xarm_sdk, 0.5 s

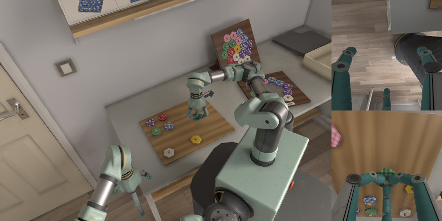R 440 -277 863, 1 0 -100, -59 81 0, 8, tips 0 -12 132, 9 5 132, -11 6 132. L 375 253 959, 0 0 -100, 0 -100 0, 142, tips 0 82 147, 71 -41 147, -71 -41 147. Base. Camera -57 435 1781, 51 -50 -70, -78 -61 -14
right.set_servo_cartesian([439.8, -277.5, 862.5, -179.9, 0.3, -143.8])
right.set_gripper_position(46)
right.move_thumb(0.0, -12.1, 132.2)
right.move_index(9.3, 5.3, 132.2)
right.move_middle(-11.0, 6.3, 132.0)
left.set_servo_cartesian([375.0, 252.5, 958.8, 179.9, 0.1, 0.0])
left.set_gripper_position(850)
left.move_thumb(0.0, 82.0, 146.6)
left.move_index(71.1, -41.0, 146.5)
left.move_middle(-71.1, -41.0, 146.5)
base.move(0.0, 0.0, 0.0)

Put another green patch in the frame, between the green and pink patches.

right.set_servo_cartesian([383.9, -428.1, 862.0, -180.0, -0.2, -139.2])
right.set_gripper_position(0)
right.move_thumb(0.0, -7.3, 129.2)
right.move_index(3.5, 1.8, 127.8)
right.move_middle(-4.7, 2.3, 127.8)
left.set_servo_cartesian([375.0, 252.2, 958.8, 179.9, 0.0, 0.0])
base.move(-0.1, -0.1, 0.0)
